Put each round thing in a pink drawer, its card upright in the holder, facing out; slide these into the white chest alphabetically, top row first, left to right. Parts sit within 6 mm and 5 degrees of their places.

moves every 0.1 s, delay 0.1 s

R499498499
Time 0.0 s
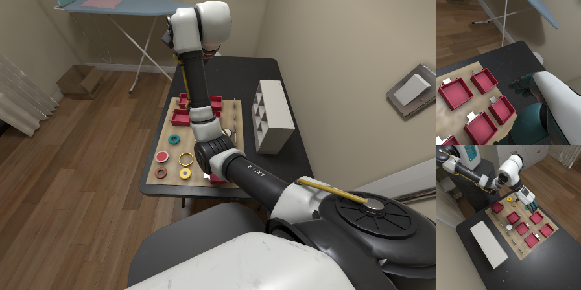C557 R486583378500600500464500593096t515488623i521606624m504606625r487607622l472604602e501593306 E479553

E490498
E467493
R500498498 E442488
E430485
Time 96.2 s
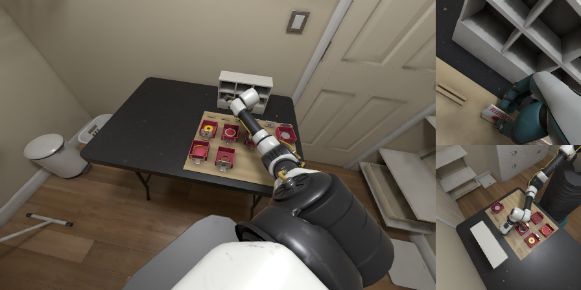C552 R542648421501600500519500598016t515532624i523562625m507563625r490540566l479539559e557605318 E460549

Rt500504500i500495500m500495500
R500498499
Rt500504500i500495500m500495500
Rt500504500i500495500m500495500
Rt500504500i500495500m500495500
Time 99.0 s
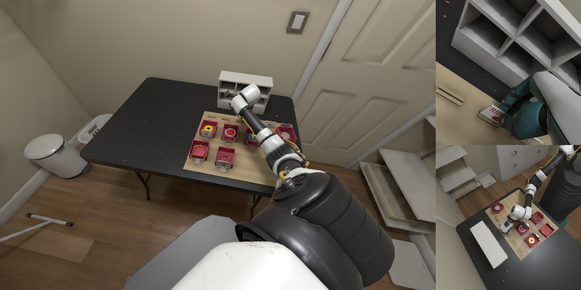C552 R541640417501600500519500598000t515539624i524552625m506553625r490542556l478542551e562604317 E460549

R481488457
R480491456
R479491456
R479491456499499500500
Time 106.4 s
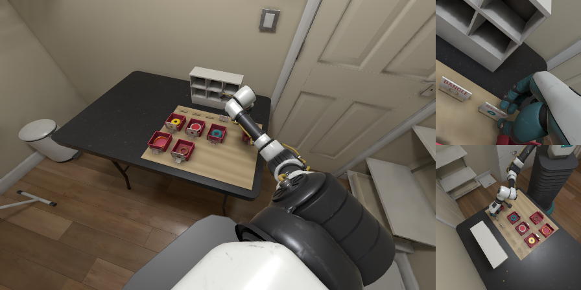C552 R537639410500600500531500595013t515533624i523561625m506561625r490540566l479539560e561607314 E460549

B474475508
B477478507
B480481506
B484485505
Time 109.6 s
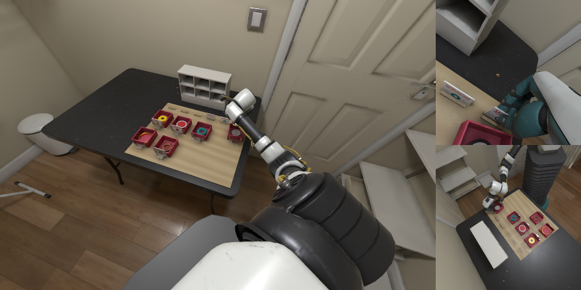C552 R537640408500600500531500595000t515540624i524553625m506553625r490540560l479540554e563607312 E460549

R489486459500493500500
R487491456500493500500r500501498l500501498
R488492458499493500500
R490494466499494500500
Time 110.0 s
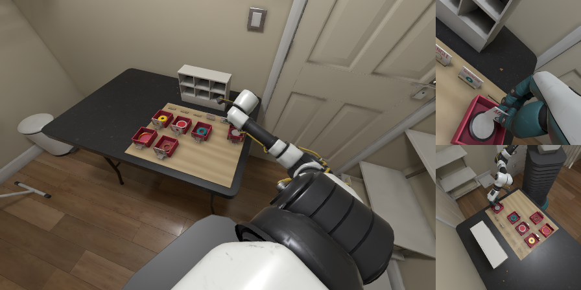C552 R533633393500600501523499597000t515540624i524553625m506553625r490541558l478541553e578602307 E460549

R492496475499496500500r500501499
R495498487
R498498496499499500500
hold
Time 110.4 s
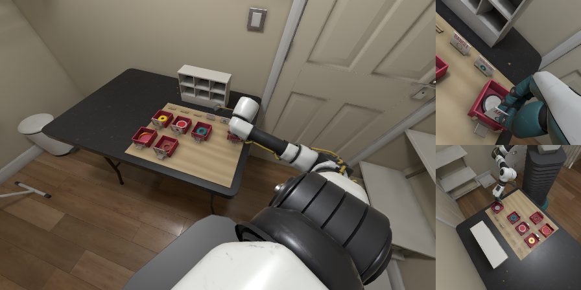C552 R529631382500600501517499599000t515540624i524553625m506553625r490542556l478542551e586597305 E460549

R499499499
R499500499
R499506498500501500500
R499512498
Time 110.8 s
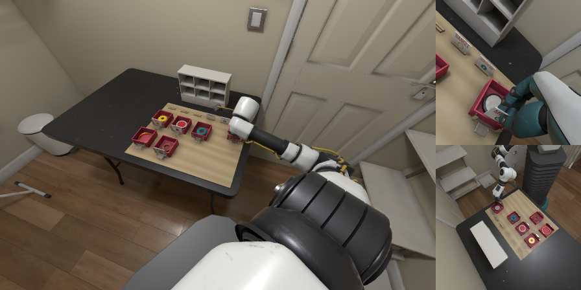C552 R529632382500600500516500599000t515540624i524553625m506553625r490542556l478542551e586596305 E460549

R499512499
R499509500
R499506501
R499504502
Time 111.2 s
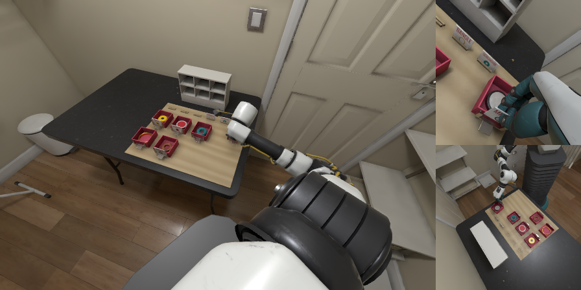C552 R530637382500600500517500598000t515540624i524553625m506553625r490542556l478542551e583602301 E460549

R500502502
R500502502
R500503500
R499504499
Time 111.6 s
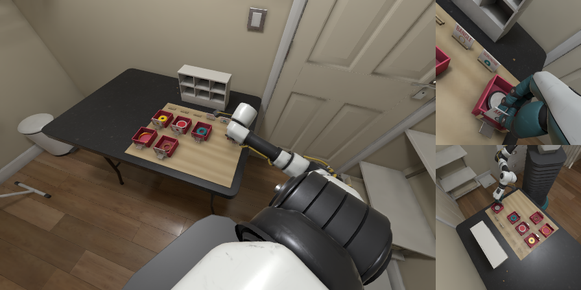C552 R530639383500600500517500599000t515540624i524553625m506553625r490542556l478542551e581605301 E460549

R499506498
R499508498
R499508497
R499506498
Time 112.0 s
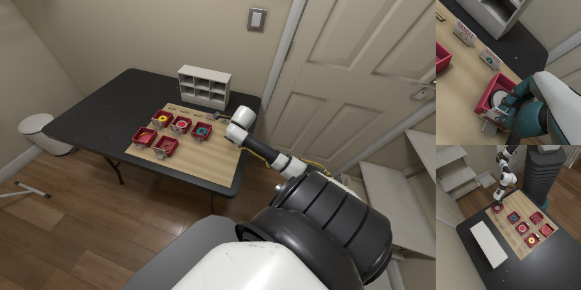C552 R529642383500600500517500599000t515540624i524553625m506553625r490542556l478542551e579607299 E460549

R500503499
hold
hold
hold
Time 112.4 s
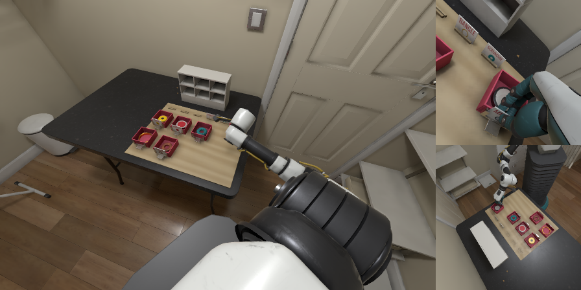C552 R530644383500600500517500599000t515540624i524553625m506553625r490542556l478542551e578608298 E460549

R499499499
Rt501507498i499496499m500497499
Rt500502500i500499500m500499500
Rt500499500i500501500m500501500
Rt500497500i500503500m500503500
Rt500495500i500506500m500505500
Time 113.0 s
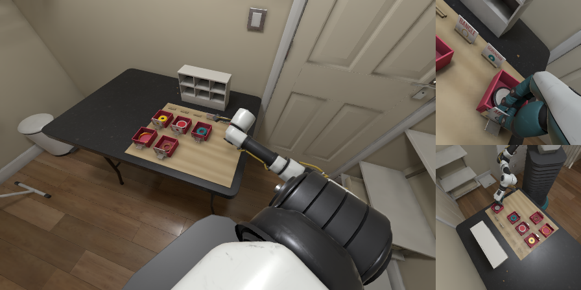C552 R529644383500600500517500599000t514539625i524553626m506553626r490542556l478542551e578609298 E460549

Rt500493500i500508500m500507500r500500503l500499501
Rt500496500i500505500m500505500r500499504l501498505
Rr500498507l500499504
R499497499t501498500i500502500m500502500l500499503
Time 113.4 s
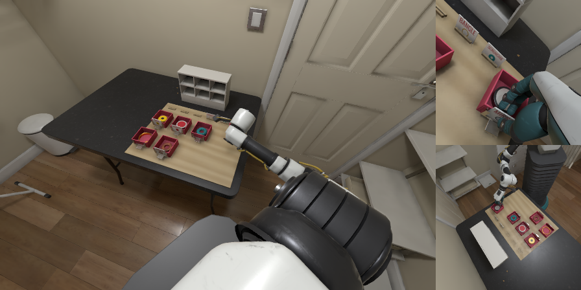C552 R529644383500600500517500599012t514533625i524560626m506560625r490542559l478540553e578609298 E460549

R499489501r500500503l500500502
R497481507500501500500r500500502
R492484521500503500500r500500502l501500502
R487491535500505500500
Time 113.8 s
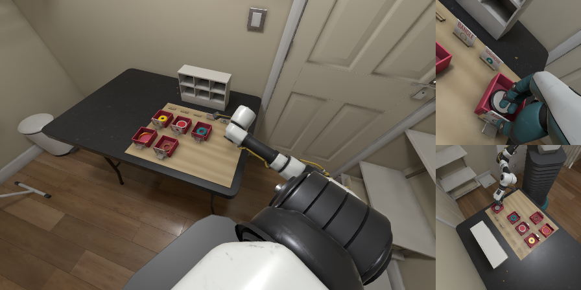C552 R529641384500600500518500598016t515531625i524562626m506562625r490541564l478540557e578607300 E460549

R484497542500505500500r500500502l500500502
R484499543500505500500
R484500542501506500500
R486499540501506499500
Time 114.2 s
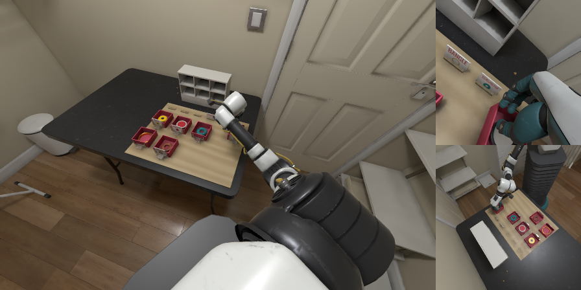C552 R523639404499600499526501596016t515531625i524562626m506562625r490540566l478540559e549613312 E460549

R489499531501504499500l501499501
R492498522501503500500
R496498511
hold
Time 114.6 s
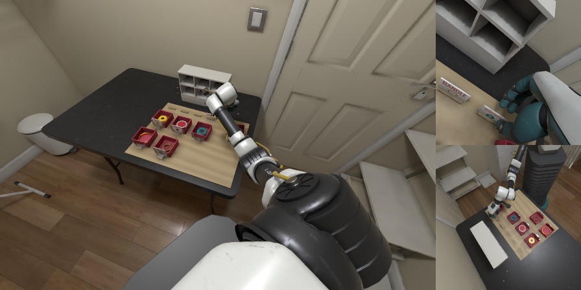C552 R519639416500600499532501595016t515531625i524562626m506562625r490540566l479539560e538609318 E460549

hold
hold
hold
R501508499501500499500
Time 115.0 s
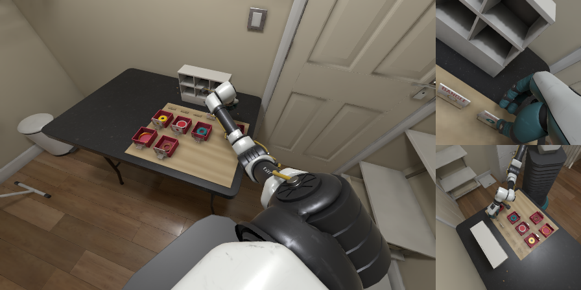C552 R518639417500600499532501595016t515531625i524562626m506562625r490540566l479539560e537608319 E460549

R502517498
R502518498
R501513499501500500500
R500507498
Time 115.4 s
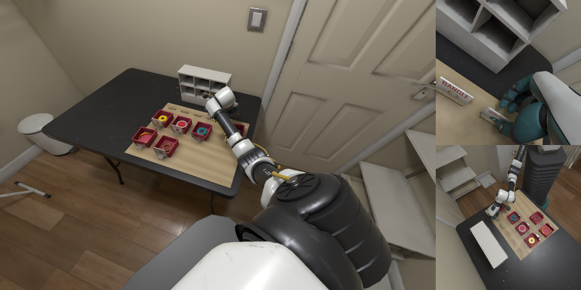C552 R519645417501600500532500595016t515531625i524562626m506562625r490540566l479539560e537610317 E460549

hold
hold
Rt500506500i499494500m500495500
hold
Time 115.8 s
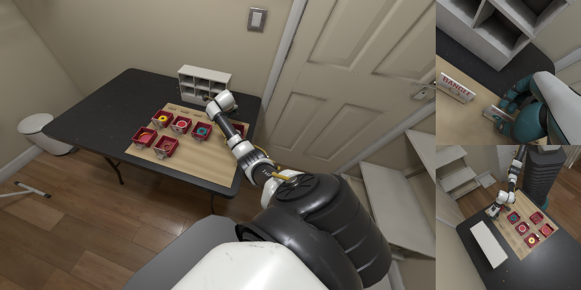C552 R519648416501600500532499595016t515531625i524562626m506562625r490540566l479539560e537611316 E460549

Ri500494500m500495500
Rt500505500i500494500m500495500
Rt500505500i500494500m500495500
Rt500505500m500495500
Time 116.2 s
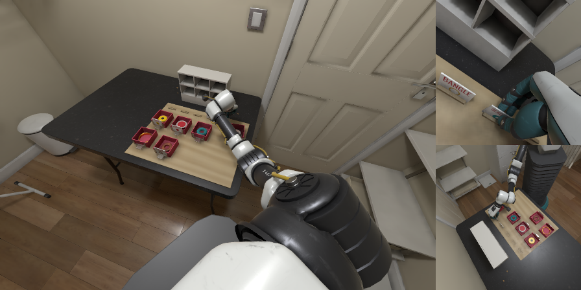C552 R519648416501600500532499595002t515538625i524555626m506555626r490540566l479539560e537611316 E460549

Rt500502499i500497499m500499499
Rt500506497i499496498m500498498r500500498l500500499
Rt501510496i499495497m500497497r500500497l500500497
Rt501509497i499496498m500497498l501500497
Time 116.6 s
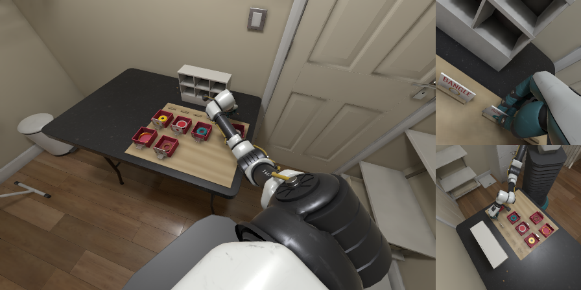C552 R519648416501600500532499595000t515539624i524552626m506553625r490540566l479539559e537611316 E460549

Ri499495498r500500497
R500496499m500497499r500500497l501501497
R499486498
R496476496r500500497
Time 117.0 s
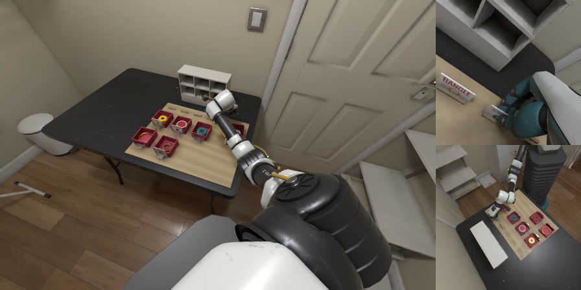C552 R519647416501600500532500595000t515540624i524553625m506553625r491540562l480539556e537611316 E460549

R486474485r499500497l500500498
R474477474
R466483467r500501497l500500498
R464488465
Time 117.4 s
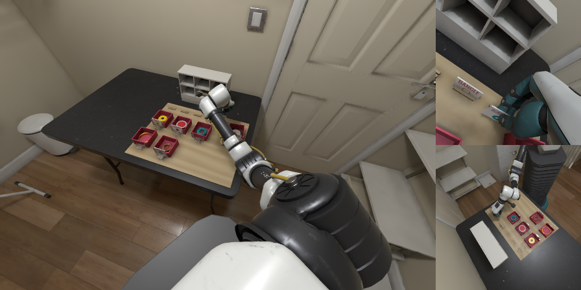C552 R511637409500600501532499595000t515540624i524552625m506553625r490540559l479540553e535612315 E460549

R463492464
R463492464499501500500r499501499l500501499
R463491465
R465491467
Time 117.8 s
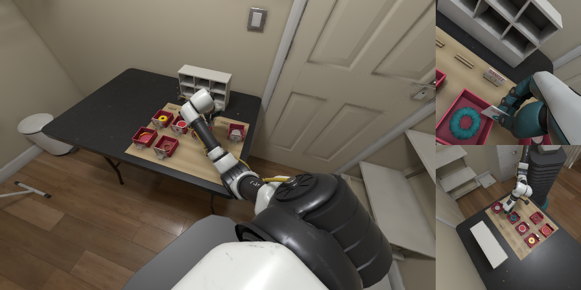C552 R495634394500600501533499594000t515540624i524552625m506553625r490541557l479540552e523618306 E460549

R471493472r500501499l500501499
R480494480
R489496489
hold
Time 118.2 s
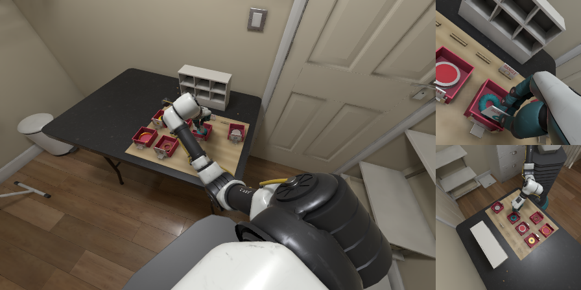C552 R484631384501600500533499594000t515540624i524552625m506553625r490542556l478541551e511620298 E460549

hold
hold
R499505498499503499500
R499512497498506498500
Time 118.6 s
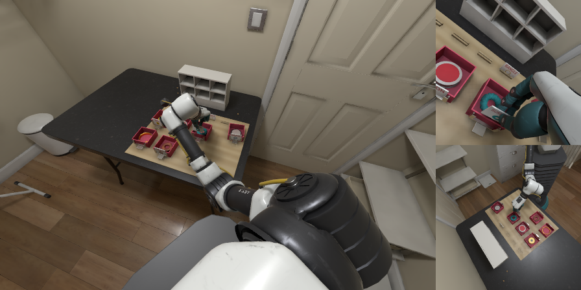C552 R483632384501600500533500594000t515540624i524552625m506553625r490542556l478542551e510620297 E460549

R499512497
R500508498
R501506500
R501504501
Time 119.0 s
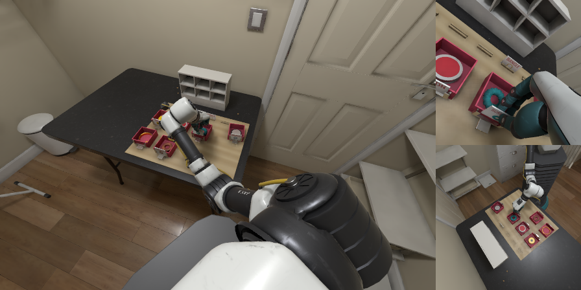C552 R483637383502600498538501593000t515540624i524552625m506553625r490542556l478542551e509620296 E460549

R501502502
R501501502
R500502500
R500504499t502509497r500501500
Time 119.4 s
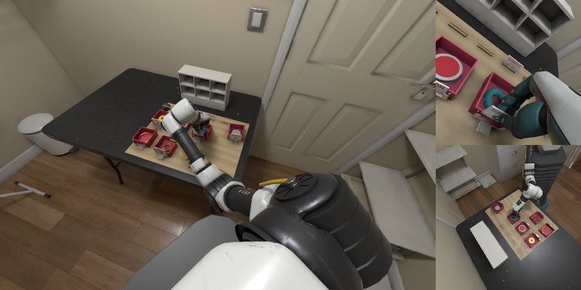C552 R484639384502600498538501593000t515540624i524552625m506553625r490542556l478542551e510620297 E460549

R500506498
R499507497
R499507497
R500507498
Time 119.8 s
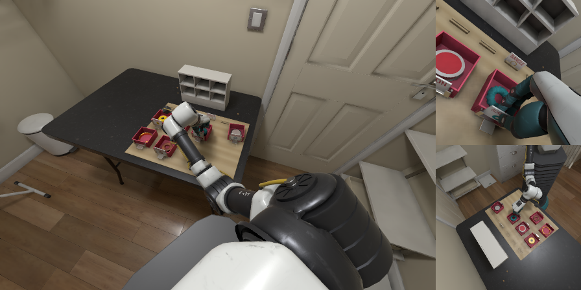C552 R483643384502600498538501593000t516540624i524552625m506554625r490543556l478542551e510621296 E460549

hold
R500500498
hold
hold
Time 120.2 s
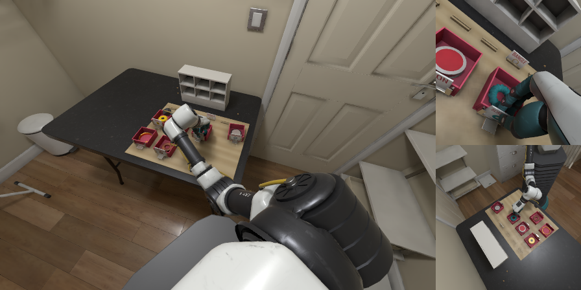C552 R483644383502600498538501593000t516540624i524552625m506554625r490543556l478542551e511621295 E460549

Rt501506498i499496499
Rt500502500i500499500m500499500
Rt500499500i500501500m500501500
Rt500497500i500503500m500503500
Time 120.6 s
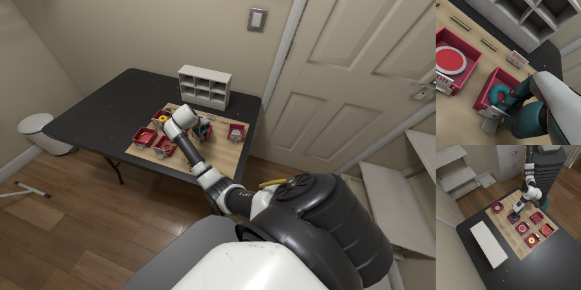C552 R483644383502600498538501593000t516539624i525552626m507554625r490543556l478542551e511621295 E460549

Rt500495500i501506500m500506500
Rt500494500i500508500m500506500r500498503l500499504
Rt500496500i499506500r500499503l500499503
Rr500498507l501498506
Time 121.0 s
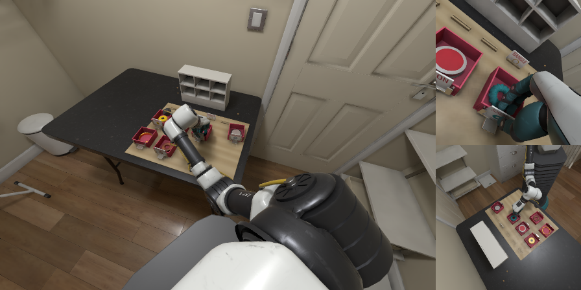C552 R483644383502600498538501593011t515534624i525559626m507560625r490542558l478541552e511621295 E460549

R500496500t500498500i499502500m500502500r500500504l500500503
R501487503r500500504l500500503
R504479510r500500502l500500502
R510484526501499500500r500500502
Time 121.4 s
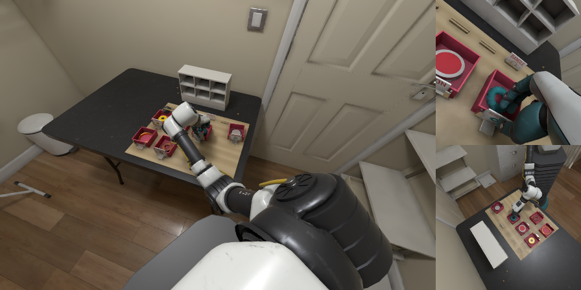C552 R484641385502600498538501593015t515532624i524562626m507562625r490541563l478540557e510621296 E460549

R515493541501498500500
R518497547501498501500r500500502l500500501
R518498548501498501500r500499501
R518498548501498501500r500499501
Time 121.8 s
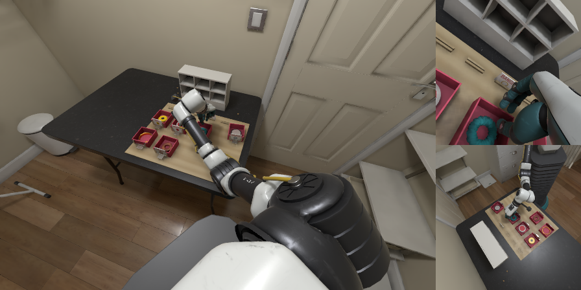C552 R491639403502600499535500594016t515531624i524562626m507562625r490541565l478540558e514614308 E460549

R517498546501498501500r500499501
R514498537l501499501
R511498527502499501500
R505498513
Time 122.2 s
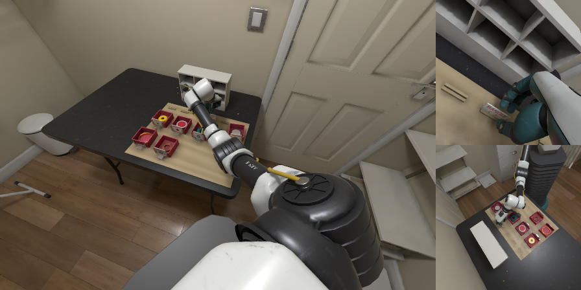C552 R497639421501600499533501594016t515531624i524562626m507562625r490540566l479539559e515603321 E460549

R501498503501499500500
hold
hold
R500508497
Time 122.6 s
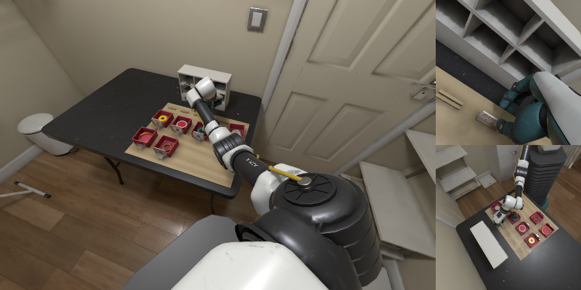C552 R498639424500600500532500595016t515531624i524562626m507562625r490540566l479539560e515600324 E460549

R501517496
R501519497
R500513499
R500507498
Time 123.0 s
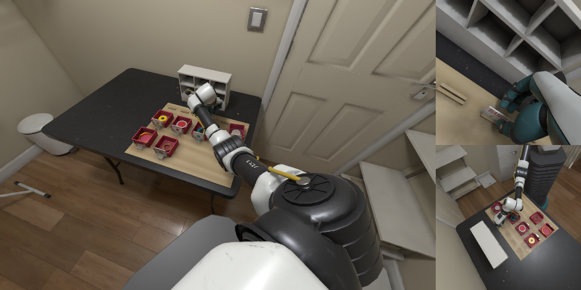C552 R499647423500600500532500595016t515531624i524562626m507562625r490540566l479539560e515601322 E460549

hold
R500498498
Rt500505500i500494500m500495500
hold
Rt500505500i500494500m500495500
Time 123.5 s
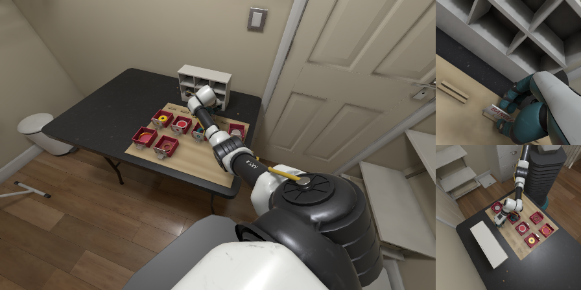C552 R499648423500600500532500595014t515532624i524561626m507561625r490540566l479539560e515602322 E460549

Rt500505500i500494500m500495500
Rt499504500i500494500m500495500
Rt499504500m500495500
Rt500502500m500498500
